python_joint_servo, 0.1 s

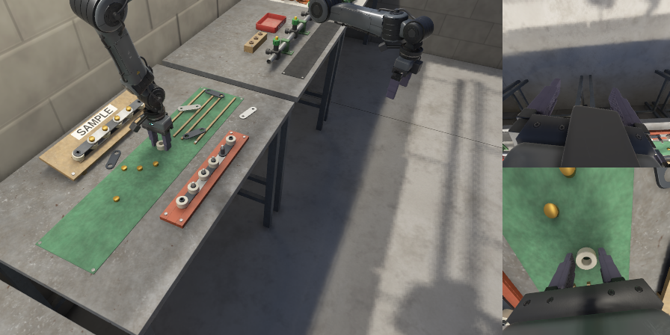R joints 6 74 -111 101 15 -26 -16, -29 -439 869, 0 0 -100, -96 -26 0, 45. L joints 17 -2 -7 84 0 -101 7, 526 185 1041, 0 0 -100, 0 -100 0, 94. Torso joints 685. Base. Camera 831 -975 1726, -45 54 -71, 76 65 2
right.servo_j([0.112, 1.299, -1.933, 1.756, 0.264, -0.450, -0.285])
right.gripper.move(0.045)
left.servo_j([0.294, -0.036, -0.120, 1.463, 0.001, -1.759, 0.124])
left.gripper.move(0.094)
torso.move(0.685)
base.move(0.000, 0.000, 0.000)

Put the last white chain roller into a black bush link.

right.servo_j([0.111, 1.299, -1.933, 1.754, 0.265, -0.449, -0.285])
right.gripper.move(0.005)
